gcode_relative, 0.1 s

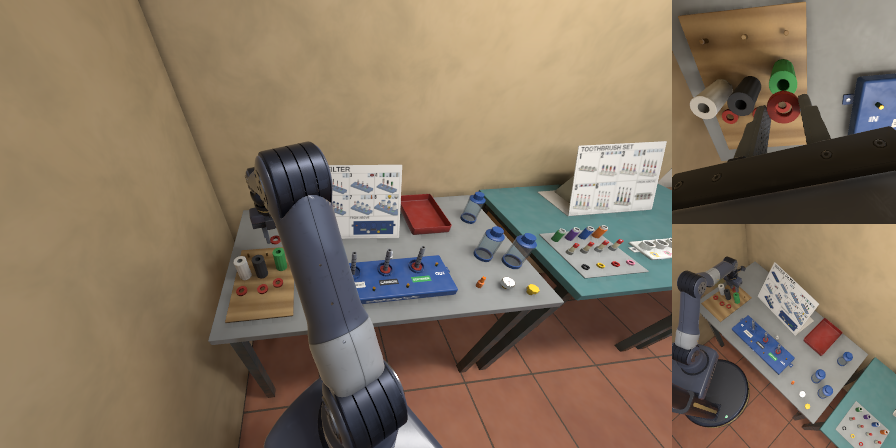R 575 -98 158, 0 0 -100, -35 -94 0, 34. Base. Camera 7 101 731, 58 -46 -67, -63 -78 0

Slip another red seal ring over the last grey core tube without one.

G91 G1 X-17.2 Y-15.4 Z4.3 A0.1 B-0.4 C-1.4 S0.0
